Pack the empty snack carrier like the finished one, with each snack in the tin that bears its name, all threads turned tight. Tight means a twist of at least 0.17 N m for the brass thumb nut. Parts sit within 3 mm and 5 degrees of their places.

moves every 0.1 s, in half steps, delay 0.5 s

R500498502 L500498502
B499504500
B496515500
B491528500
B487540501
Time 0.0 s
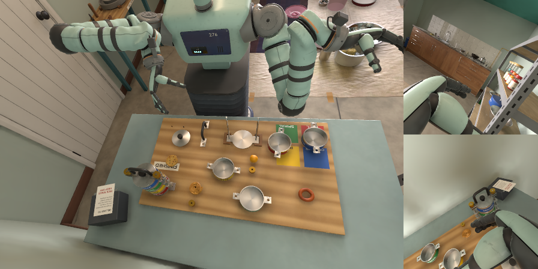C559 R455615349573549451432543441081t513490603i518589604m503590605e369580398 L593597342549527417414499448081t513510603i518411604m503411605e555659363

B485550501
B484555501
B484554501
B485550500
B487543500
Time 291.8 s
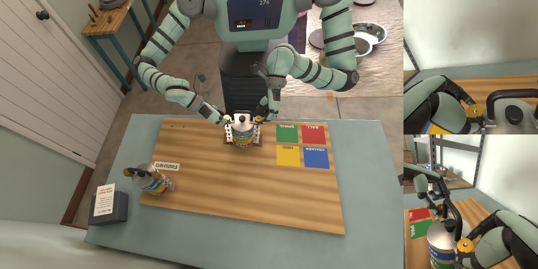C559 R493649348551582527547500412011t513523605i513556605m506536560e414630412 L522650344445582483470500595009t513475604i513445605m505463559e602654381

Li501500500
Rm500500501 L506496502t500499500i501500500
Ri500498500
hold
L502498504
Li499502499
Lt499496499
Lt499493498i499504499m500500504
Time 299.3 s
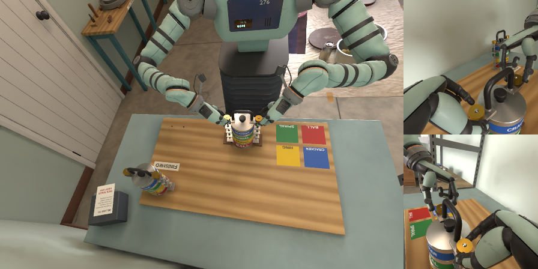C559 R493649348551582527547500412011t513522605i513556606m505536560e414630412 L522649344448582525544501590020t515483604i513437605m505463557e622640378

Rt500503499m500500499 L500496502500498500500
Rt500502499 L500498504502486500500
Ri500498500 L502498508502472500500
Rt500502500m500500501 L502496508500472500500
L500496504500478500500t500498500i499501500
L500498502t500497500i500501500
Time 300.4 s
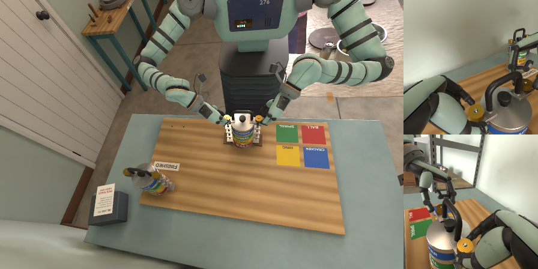C559 R493649348551582527547500412011t512523605i512556606m505536560e414630412 L522649344444582514524500597018t513482604i513439605m505463562e620641378

Rt500502500 Lt501488497i502512497m500500497
Rm500501501 Lt501484496i502515496
Lt501486496m500500497
Lt501485496m500500497
Rt501504500i501496499 Li502514496
R500498502500502500500t501513497i502488496m500500499 Lm500500497
Rt503523492i504478491m500500497
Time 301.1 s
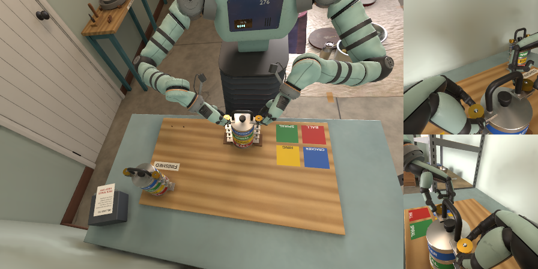C559 R493649348551582527547500412011t512522604i512556606m505536561e414630412 L522649344444582514524500597010t513476604i513444605m505463561e620642378

R500496504500502500500t503530487i505472487 Lt500488496i501512496m500500498
R500496504500504500500m500500497 Lt501490497i501511497m500500498
R502496504500510500500m500500497 Lt500491498i501509498
R502496504500518500500 Lt500491498m500499498
R500496504500524500500m500500497 Lt500492498i501508498
R500496504500524500500 Lt501493498i501508498
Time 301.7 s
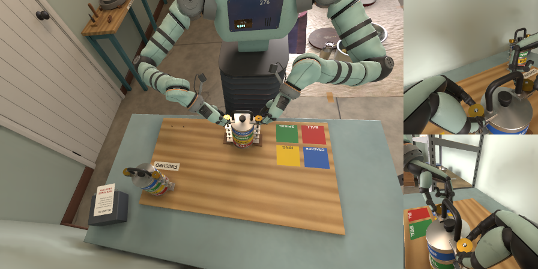C559 R493650348551582526546500411009t513524604i513554605m505537560e413630412 L523649344444582514524500597009t513475604i513444605m505463555e620642378

R500496504500516500500t505527489i504473488m500500498 Lt501494498i501506498
Lt500495499i501506499
Rt507525490i504474489m500501498
Rt507524491i503475489 Lt500491498i501509498
R502496502498502500500t506523491 Lt500490497i501510497
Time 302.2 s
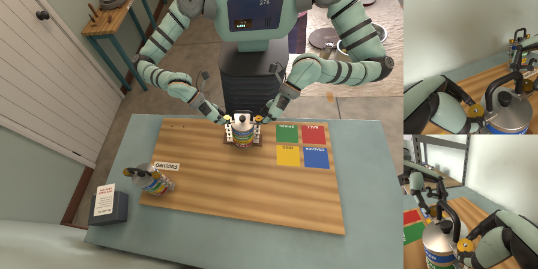C559 R493649348554582518531501405008t511525604i513554605m505537556e412630414 L522649344444582514524500597010t513476604i513444605m505462553e620642378

R500498502498510500500i505477490
R500498502500520500500t507522492i504478491 Lt500493498i501508498
R500498504500526500500t507521492
R500498504500528500500 Lt500492498i501509498
R500498502500518500500t508521492
Rt509523491i504476490
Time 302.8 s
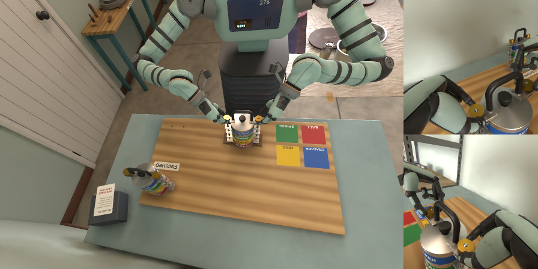C559 R493649348555582516527500404008t510525604i513555605m506538553e411630415 L522649344444582514524500597010t513475604i513444605m505462553e620642378

Rt510526490i504474488
Rt510526489i505473488 Lt500494498i501509498
Rt508520493i504480492 Lt500494499i501508499
Rt503507498i501493498
Rt500499500i499501500 Lt500495499
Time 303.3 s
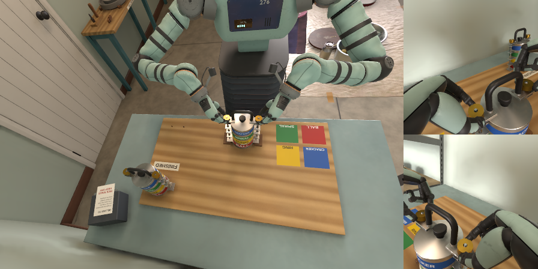C559 R493649348557582505507501400008t509525604i514555605m506538553e411631417 L522649344444582514524500597009t513475604i512444605m505462553e620642378

Rt500499500i499501500 Lt500496499i501506498m500500501
Rt500498500i499502500 Lt500498500i501504499m500500502
Rt500498500i499502500 Lm500501503
Rt501495500i499505500m500500501 Lt500499500i501503500m500501504
Rt503494501m500499505 Li500502500m500501504
Rt503496501m500498506
Rm500499506 Lt500499499m500500503
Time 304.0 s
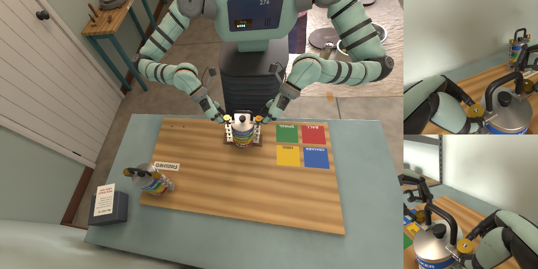C559 R493649348557582505507501400012t509523604i513556606m506538553e411631417 L522649344444582514524500597010t513476604i512444605m505462553e620642378

Rt502500500m500500505 Li500502499
hold
Lm500500502
Ri500499500m500500501 Lt500496500i501506499m500500501
Lt501491498i502510497m500500499
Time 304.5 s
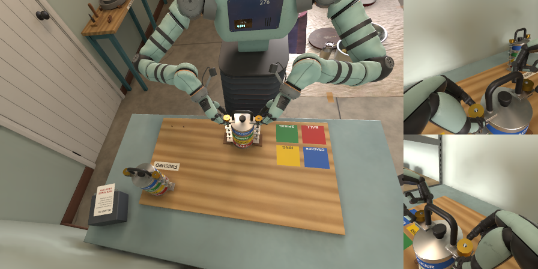C559 R493649348557582504507500400019t511517605i512561606m506536558e411631417 L523649344444582514524500597010t513476605i513443606m505464558e620642378

Rt500498500i500501500 Li501510498
Rt500497500i500502500 Lt500498499i500503499m500500499
Lt500502500i500498500m500500501
Lt500503500i500497500
Lt500503500i500497500
Lt500503500i500497500
Lt500506500i500496500m500500501
hold
Lt500505500m500500501
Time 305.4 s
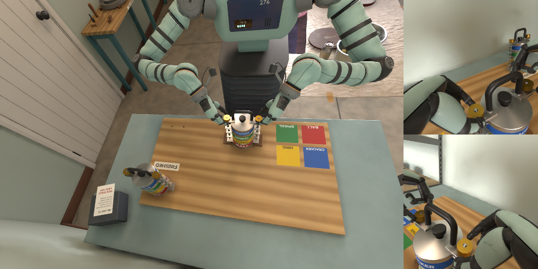C559 R493649348557582504507500400022t512515604i512563606m506536562e411631417 L522649344444582514524500597010t513476604i513443605m505464559e620642378

Lm500500501
hold
R500498504500502500500
hold
R502496502
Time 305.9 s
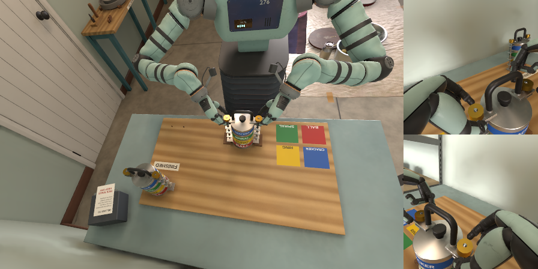C559 R493649348557582504507500400023t512515604i512563606m506536562e411631417 L522649344444582514524500597019t513482604i513438605m505464561e620642378

R500494500t500499500i500502500 L502496502t500502500i500497500
R488484502t500498500 L514484500
R472472503t500499500 L528472497t500503500i500497500
R462464507498502498500t500494500i500506500 L538466499498500504500t500506500i500494500
R454460513496506494500 L548462499496496508500i500495500
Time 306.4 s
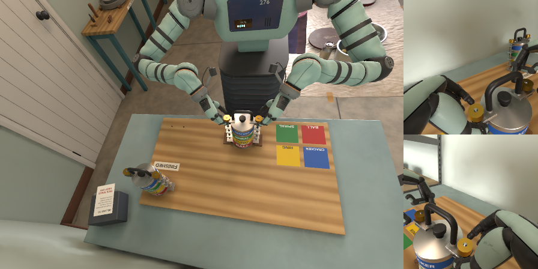C559 R493650348557582504506500400023t512515604i512563606m506536562e411631417 L522649344444582514524500597022t513485604i513437605m505464562e620642378

R436454523492516486500 L568454503494492514500
R421448534488522478500e456482599 L586448508492490522500e575492567
R417446538486524476500 L590446510493488526500e576496583
R423450536486524478500 L586450510492488524500e566492585
R441462527490518482500 L568462507494490520500e547492569
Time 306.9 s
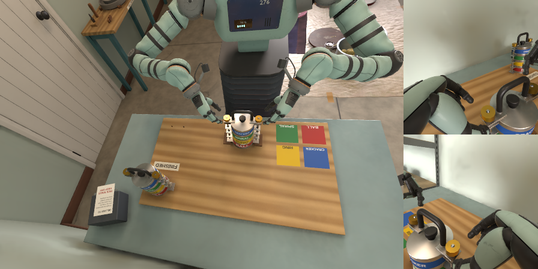C559 R488645349558581503505500400026t512513604i512566606m506536562e407627419 L528645343443581514524501597027t512488604i513433605m505464562e625638379

R460476517494512488500 L544476501496494514500
R478486506496508494500 L522486500
L506494500498498502500
hold
L500498502
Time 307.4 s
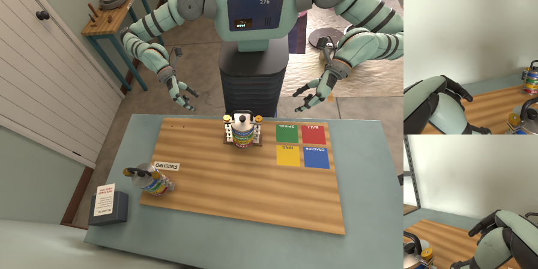C559 R466630357571568480483489402032t512509604i512570606m506536562e397619445 L551630344426568502513511599032t512492604i513429605m505464562e645635397

hold
hold
hold
hold
hold
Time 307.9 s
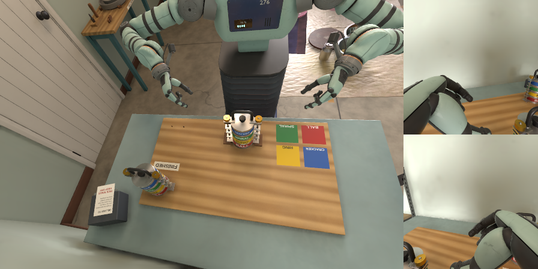C559 R462628358572564475478487403032t512509604i512570606m506536562e396617453 L555628344423564499510513599032t512492604i513429605m505464562e649634403

hold
hold
hold
hold
hold
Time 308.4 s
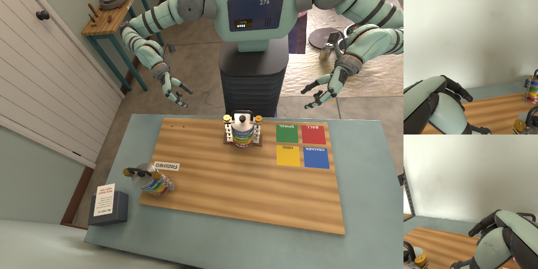C559 R462628358572564475478487403032t512509604i512570606m506536562e396617453 L555628344423564499510513599032t512492604i513429605m505464562e649634403

hold
hold
hold
hold
hold
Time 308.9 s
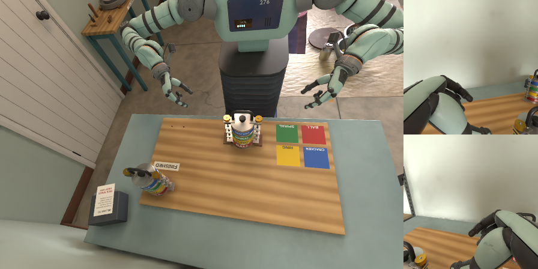C559 R462628358572564475478487403032t512509604i512570606m506536562e396617453 L555628344423564499510513599032t512492604i513429605m505464562e649634403

done
